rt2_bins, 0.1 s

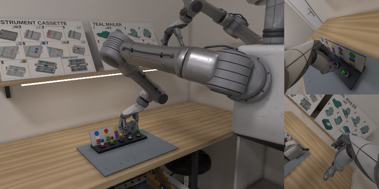R 545 -141 451, 0 0 -100, 100 0 0, 104, tips 9 -10 133, 25 112 135, 7 113 135, -11 113 131. L 631 91 62, 0 -1 -100, -58 -81 1, 19, tips 16 -33 135, 26 -68 135, 7 -69 135, -11 -43 71. Base. Camera -157 824 497, 67 -70 -23, -73 -69 -2

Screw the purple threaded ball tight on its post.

0 128 128 128 128 128 128 0 128 128 128 128 128 128 128 128 128 128 128 128 128 128 128 129 129 168 209 128 128 128 128 128 128 128 128 128 128 128 128 128 128 128
